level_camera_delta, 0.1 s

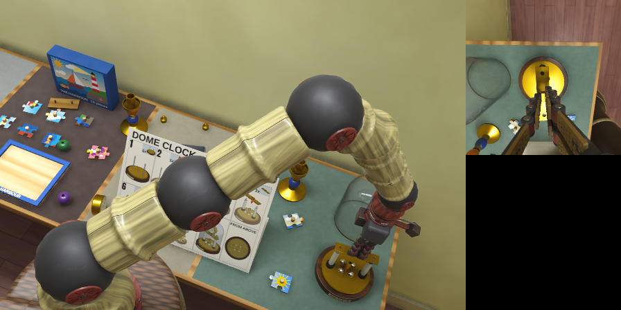R 420 1093 561, -1 100 1, -31 1 -95, 7. Base. Camera 1245, 7 79 61, 100 -9 0

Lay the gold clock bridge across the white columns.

R500502501500500500493 B500500500
